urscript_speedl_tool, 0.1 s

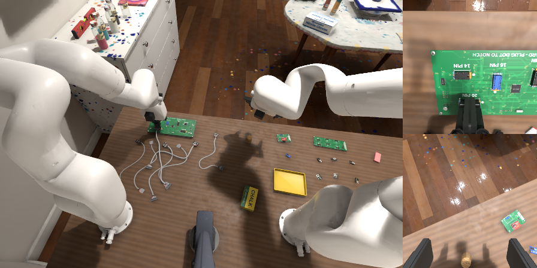R 258 636 545, 27 87 43, 85 0 -53, 89. L -204 747 565, 0 100 0, 99 0 -14, 0. Camera 796, 0 83 56, 100 0 0

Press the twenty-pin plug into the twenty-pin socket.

speedl(in_tool([0.000, 0.000, 0.000, 0.00, 0.00, 0.00]), a=5) # right
rq_move(1) # right
speedl(in_tool([0.000, 0.000, 0.000, 0.00, 0.00, 0.00]), a=5) # left
rq_move(254) # left
